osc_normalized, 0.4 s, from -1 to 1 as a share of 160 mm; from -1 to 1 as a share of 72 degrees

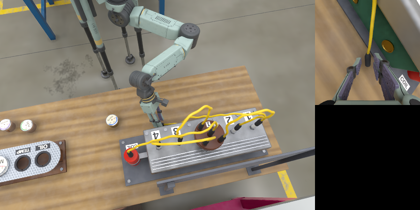R 769 -149 48, 50 2 -87, 51 -81 28, 32. Base. Camera 1036 -333 1022, -32 21 -92, 57 82 -1

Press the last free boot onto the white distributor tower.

[0.050, 0.001, -0.086, 0.000, 0.000, 0.000, 0.46, 0.000, 0.000, 0.000]
